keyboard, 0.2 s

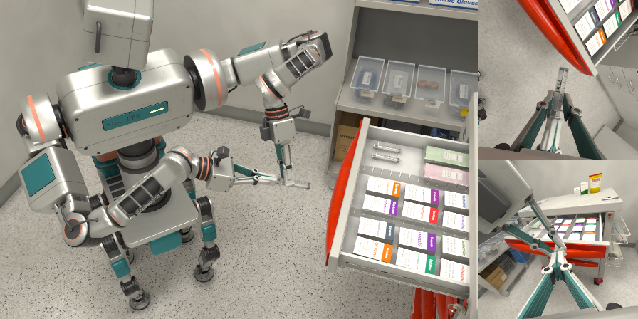R 59 952 921, 93 35 10, 11 0 -99, 0. L 107 958 933, 15 90 -40, 25 -43 -87, 21. Camera 1993, -2 69 73, 100 3 0

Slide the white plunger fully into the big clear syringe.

R> a16 r6 s2 L> d15 w8 x8
